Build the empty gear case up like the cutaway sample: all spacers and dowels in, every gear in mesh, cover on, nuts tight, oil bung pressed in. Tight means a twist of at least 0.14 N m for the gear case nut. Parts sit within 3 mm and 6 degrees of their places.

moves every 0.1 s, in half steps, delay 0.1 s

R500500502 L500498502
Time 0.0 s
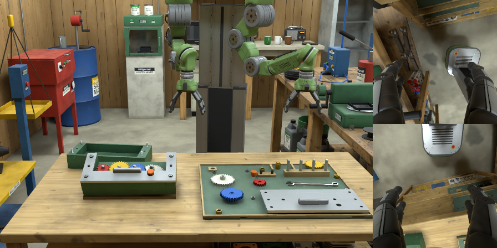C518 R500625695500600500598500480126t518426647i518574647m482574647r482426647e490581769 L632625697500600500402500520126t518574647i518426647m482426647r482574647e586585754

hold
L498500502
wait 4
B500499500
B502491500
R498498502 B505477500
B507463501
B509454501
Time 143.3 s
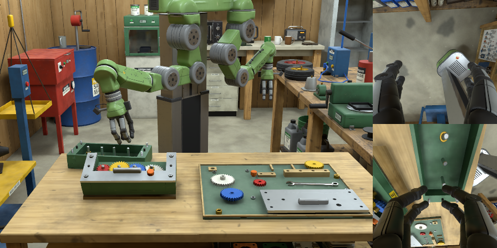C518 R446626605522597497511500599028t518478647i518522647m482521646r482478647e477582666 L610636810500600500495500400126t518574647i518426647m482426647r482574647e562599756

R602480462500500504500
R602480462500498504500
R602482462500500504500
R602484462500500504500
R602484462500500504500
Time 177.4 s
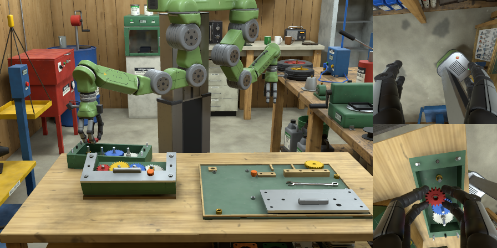C518 R407631614501600500516500599023t518482647i518521646m482523647r482479646e469585656 L613636794500600500492500400126t518574647i518426647m482426647r482574647e564599741

R478510519500488502500
R495502507500496502500
hold
hold
hold
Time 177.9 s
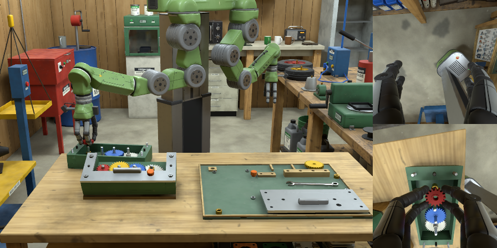C518 R404633617500600500510500599023t518482647i518521646m482523647r482479646e468585657 L613636794500600500492500400126t518574647i518426647m482426647r482574647e564599741

R500508500
R498518498
R500520498
R502516500
R502520502
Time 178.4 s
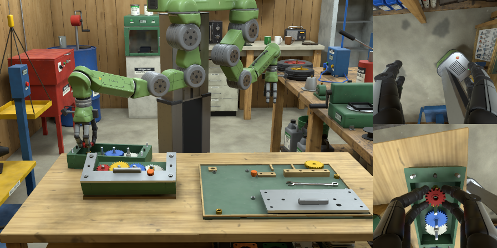C518 R404636616500600501510499599023t518482647i518521646m482523647r482479646e468587657 L613636794500600500492500400126t518574647i518426647m482426647r482574647e564599741

R502524502
R500522502
R500516500
R500506500
hold
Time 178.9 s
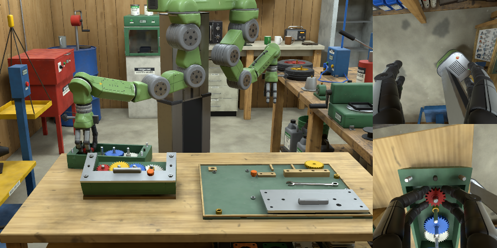C518 R404641616500600501511499599023t518482647i518521646m482523647r482479646e468590657 L613636794500600500492500400126t518574647i518426647m482426647r482574647e564599741

hold
R502498502t500502499i499497499m499496499r499503499
R502496502t500501500i500499500m500499500r500501500
Rt500499500i500501500m500501500r500499500
Rt500498500i500502500m500502500r500498500
Rt500498500i500502500m500502500r500498500
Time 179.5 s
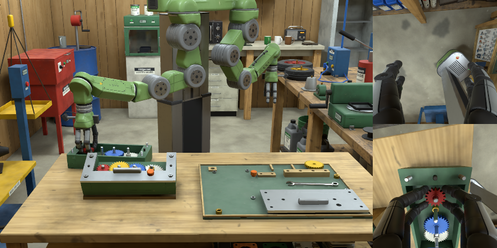C518 R404641616500600500511500599026t519480647i518522647m482524647r482477647e468590657 L613636794500600500492500400126t518574647i518426647m482426647r482574647e564599741

R502494500t500497500i500503500m500503500r500497500
R506472497500502500500t500491500i500508500m500508500r500492500
R515450490500504500500t500496500i500502500m500501500r500498500
R538442471500512500500t500494500i500506500m500505500r500495500
R562442451500518500500t500491500i500509500m500508500r500491500
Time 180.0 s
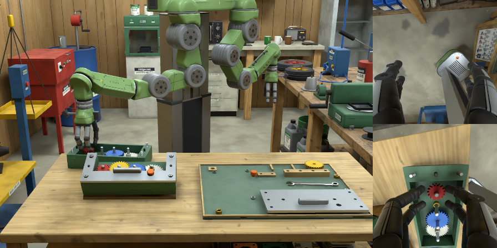C518 R405636615500600500512500599039t519473647i518528647m482530647r482472647e469587657 L613636794500600500492500400126t518574647i518426647m482426647r482574647e564599741

R573446440500520498500t500485500i500515500m500514500r500485500
R576450435500520498500t500486500i500513500m500513500r500486500
R578456435500520498500
R580460433500518498500i500504500r500496500
R582468432500516498500m500501500
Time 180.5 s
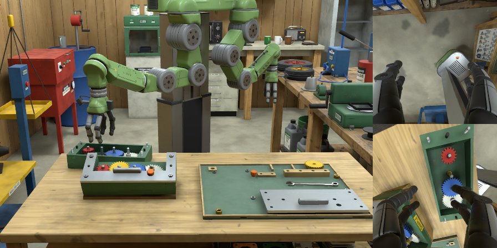C518 R426620597500600500532500595071t519456647i518543647m482544647r482456647e476580651 L613636794500600500492500400126t518574647i518426647m482426647r482574647e564599741

R584480434500516500500
R588490436500516500500
R590494437500514498500
R595496445498514498500
R599496452498514498500
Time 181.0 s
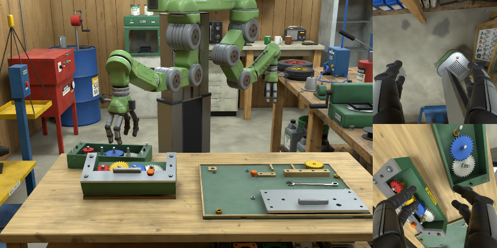C518 R450616579500600501545499589073t519456647i518544647m482545647r482456647e483580643 L613636794500600500492500400126t518574647i518426647m482426647r482574647e564599741

R601496458500512498500
R602496464500512498500
R605498474498512498500
R606498482498512498500
R608498490500510498500
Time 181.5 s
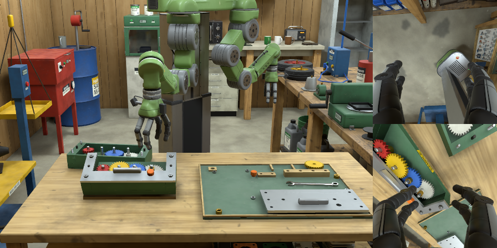C518 R476616569500600501555500583073t519456647i518544647m482545647r482456647e490581639 L613636794500600500492500400126t518574647i518426647m482426647r482574647e564599741

R608498495500510498500
R609500503500512498500
R609504512500512500500
R607508518500512500500
R606512524500512498500
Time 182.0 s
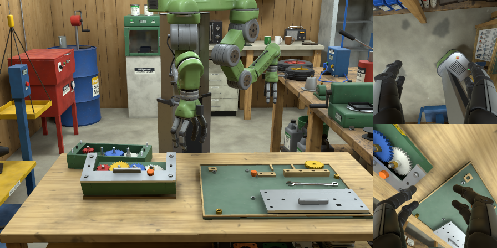C518 R509617568499600501565500576073t519456647i518544647m482545647r482456647e502582640 L613636794500600500492500400126t518574647i518426647m482426647r482574647e564599741

R605512530500512498500
R603512532500514498500e532506514
R603512532500514498500e532500514
R603512532500514498500e534498510
R602514535500516498500e533500508
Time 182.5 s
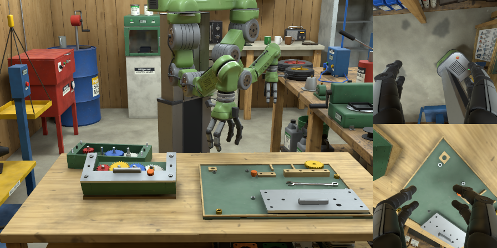C518 R536620575499600500573500568073t519456647i518544647m482545647r482456647e510583642 L613636794500600500492500400126t518574647i518426647m482426647r482574647e564599741

R602514535500516498500e535502505
R602516535500516498500e539502503
R602518535500518498500e542508500 Le500498500
R602520535500520498500
R599520533500520498500
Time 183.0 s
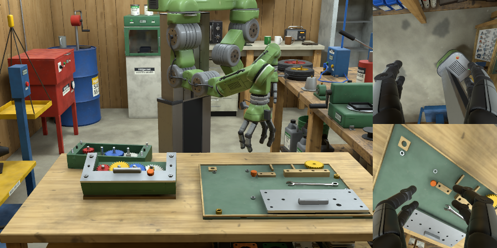C518 R564625584499600501583500556073t519456647i518544647m482545647r482456647e521584643 L614636794500600500492500400126t518574647i518426647m482426647r482574647e564599741

R601520531497520496500
R601522529497520496500
R600524527500522498500
R602524525500524498500
R602526521499524496500
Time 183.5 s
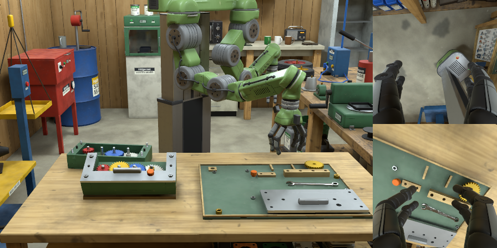C518 R596632593499600501593501536073t519456647i518544647m482545647r482456647e541587640 L614636794500600500492500400126t518574647i518426647m482426647r482574647e564599741

R597526519497522496500
R581520515497520496500
R558514510499516496500
R529506504
hold
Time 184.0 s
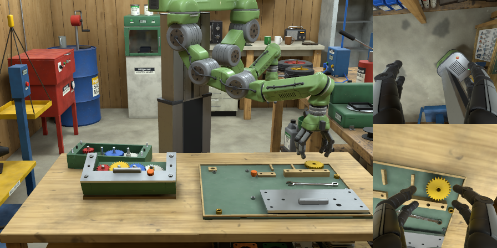C518 R617638597499600501598501520073t519456647i518544647m482545647r482456647e553584639 L614636794500600500492500400126t518574647i518426647m482426647r482574647e564599741

hold
hold
hold
R498500498
R498510498
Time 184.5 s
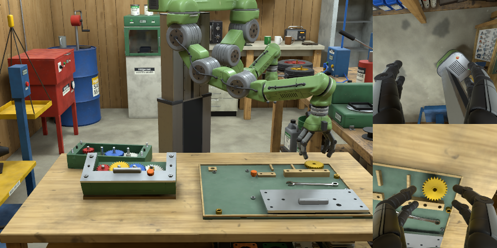C518 R618638597500600500598500519073t519456647i518544647m482545647r482456647e554584639 L613636794500600500492500400126t518574647i518426647m482426647r482574647e564599741

R498526498
R498534500
R498532500
R498526500t500504500i500495500m500496500r500505500
R496520501
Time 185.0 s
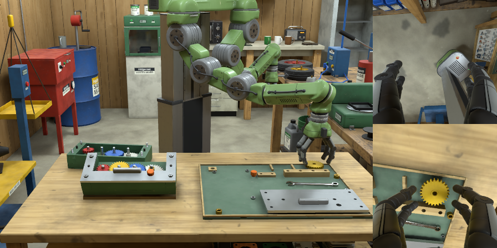C518 R619645597500600500598500519073t519456647i518544647m482545647r482456647e554586639 L614636794500600500492500400126t518574647i518426647m482426647r482574647e564599741

R496512501t500504500i500495500m500496500r500505500
R498504500t500505500i500495500m500495500r500505500
Rt500505500i500496500m500495500r500505500
Rt500501500i500498500m500498500r500502500
Rt500509498i500487498m500487498r500513498
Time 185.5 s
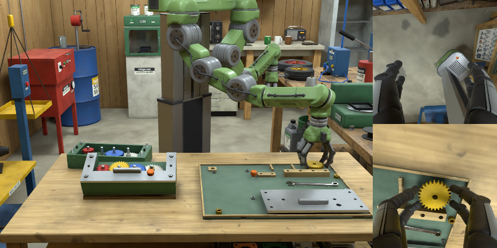C518 R619648597500600500598500519059t519462647i518538647m482538647r482463647e553587639 L614636794500600500492500400126t518574647i518426647m482426647r482574647e564599741

Rt500516497i500476495m500477495r500523495
R496496503t500520495i500470492m500472492r500529492
R496488503t500519495m500473492r500529491
R498480500
R498472500
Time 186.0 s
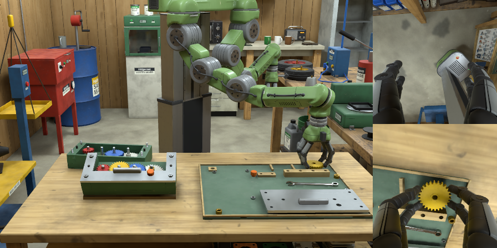C518 R618647597500600500598499519052t519466646i518534646m482534646r482466646e553586639 L614636794500600500492500400126t518574647i518426647m482426647r482574647e564599741

R498476500r500528492
R498488500
hold
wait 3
R496498501
R494498501
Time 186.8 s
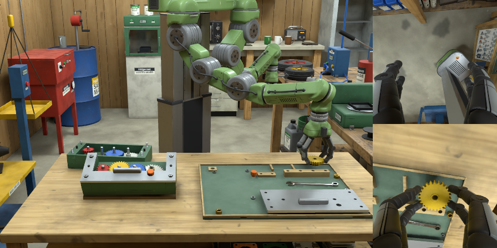C518 R618644597500600500598500519052t519466646i518534646m482534646r482466646e553585639 L614636794500600500492500400126t518574647i518426647m482426647r482574647e564599741

hold
hold
R498498500
hold
R489488495
R474468487500496500500
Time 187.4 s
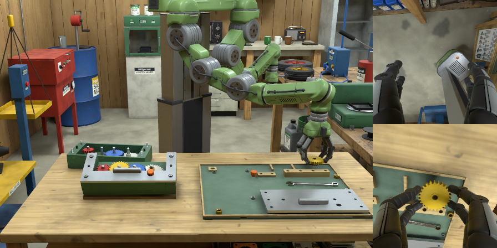C518 R618643597500600500598500519052t519466646i518534646m482534646r482466646e553586639 L614636794500600500492500400126t518574647i518426647m482426647r482574647e564599741

R450460476500492500500
R424464464500488500500
R408472458500486502500
R401472455500484502500
R401472455500484502500
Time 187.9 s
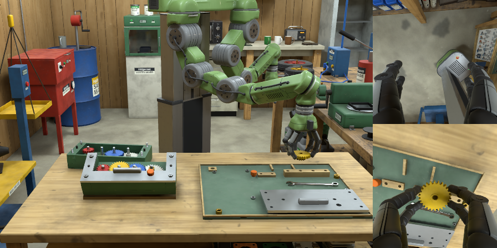C518 R598634587501600500595499530052t519466646i518534646m482534646r482466646e541588637 L613636794500600500492500400126t518574647i518426647m482426647r482574647e564599741

R403474457500486502500
R404474459500486502500
R402474461500484502500
R400474463500484502500e451480495
R398476465500486502500
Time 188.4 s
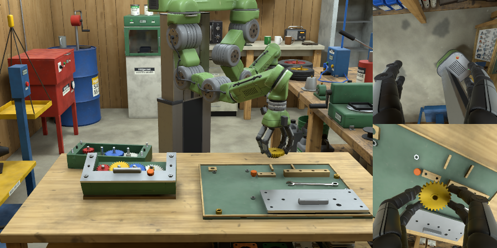C518 R574627577501600500590499543052t519466646i518534646m482534646r482466646e529587636 L613636794500600500492500400126t518574647i518426647m482426647r482574647e564599741

R396476466500486502500
R397478468500486502500
R399478469500486502500
R397478471500486502500
R396478474500486502500
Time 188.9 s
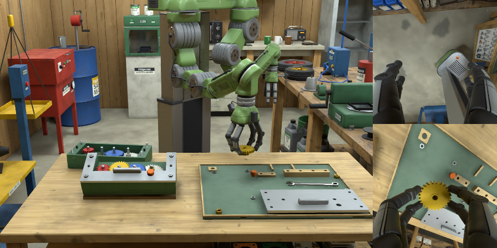C518 R547621568501600500584499554052t519466646i518534646m482534646r482466646e517583635 L613636794500600500492500400126t518574647i518426647m482426647r482574647e564599741

R396480478500486502500
R396480480500488502500
R395480482500488502500
R395480484500488502500
R395482486500488502500
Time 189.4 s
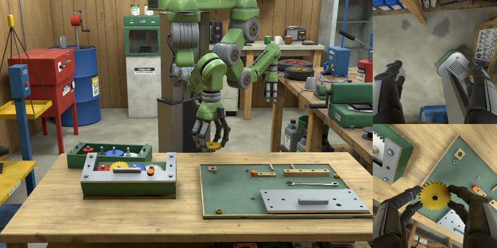C518 R515616562501600500576499565052t519466646i518534646m482534646r482466646e503576634 L613636794500600500492500400126t518574647i518426647m482426647r482574647e564599741

R394484490500488502500i501471491m501474493r501528492
R394488494500488500500
R395492502500488500500
R395496514498490502500e465502509
R397500526498490502500e466512515
